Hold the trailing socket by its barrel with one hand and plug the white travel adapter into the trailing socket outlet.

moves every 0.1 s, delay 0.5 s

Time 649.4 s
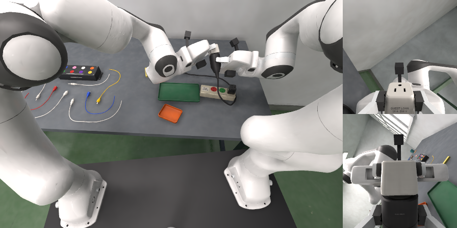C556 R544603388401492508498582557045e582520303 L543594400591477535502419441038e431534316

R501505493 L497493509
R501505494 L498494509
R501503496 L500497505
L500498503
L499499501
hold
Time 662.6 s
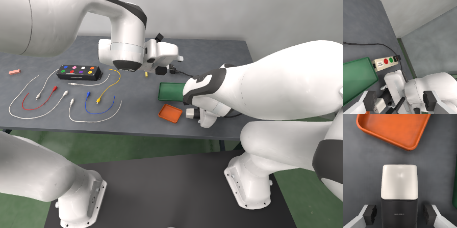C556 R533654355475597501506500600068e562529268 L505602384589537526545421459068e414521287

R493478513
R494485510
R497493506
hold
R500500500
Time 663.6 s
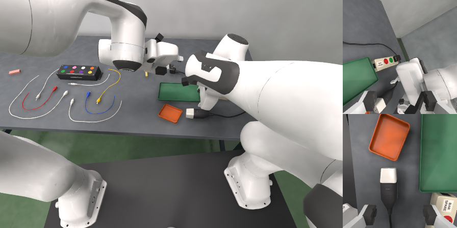C556 R530632363475597501506500600068e562536254 L505602384589537526545421459068e414521287

hold
hold
hold
hold
hold
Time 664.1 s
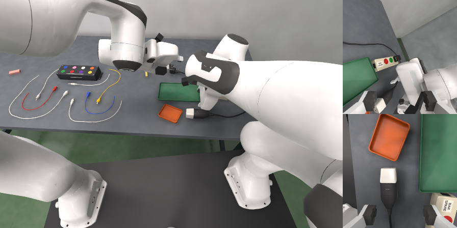C556 R530632363475597501506500600068e562536254 L505602384589537526545421459068e414521287

hold
hold
hold
hold
hold
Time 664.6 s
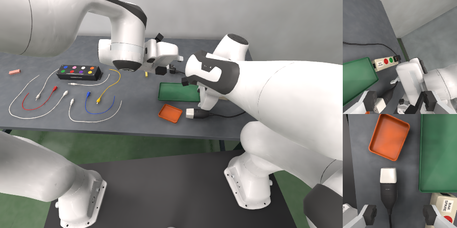C556 R530632363475597501506500600068e562536254 L505602384589537526545421459068e414521287

done
